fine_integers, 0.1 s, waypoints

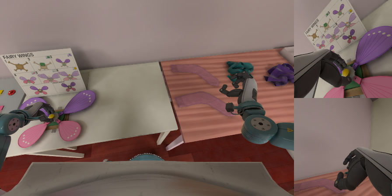R 468 -344 196, 79 20 -57, 55 -64 54, 17, tips 17 25 106, 17 70 108, 6 44 74. L 370 483 48, 1 0 -100, -89 -46 0, 32, tips 15 -23 124, 24 -70 125, 7 -70 125. Base. Head 0 60. Camera 167 0 575, 50 0 -87, 0 -100 0
46791,-34435,19589,23133,12102,13195,1691,1670,2476,10617,1734,6951,10803,641,4385,7432,36977,48266,4754,26835,-16332,127,3172,1489,-2337,12446,2417,-6983,12518,688,-7036,12482,0,0,0,-10,10463

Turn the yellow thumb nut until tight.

46800,-34378,19551,23190,12076,13114,1710,1667,2416,10617,1702,6967,10781,642,4386,7443,36982,48293,4713,30645,-7086,-24,2139,1497,-2994,12447,2418,-6406,12520,687,-6531,12483,-44,-57,-4,-26,10455
